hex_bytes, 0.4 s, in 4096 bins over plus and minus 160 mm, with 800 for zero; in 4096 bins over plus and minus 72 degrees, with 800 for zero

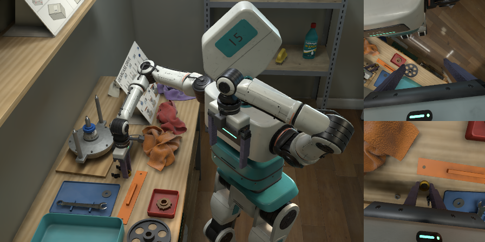R -299 1315 1360, 0 100 0, -22 0 -98, 33. L 107 883 990, 0 100 0, 60 0 -80, 128. Base. Camera 1330, -3 61 80, 100 4 0

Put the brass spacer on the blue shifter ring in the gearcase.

7897B4560800800800C8D800800800800800800000800800800
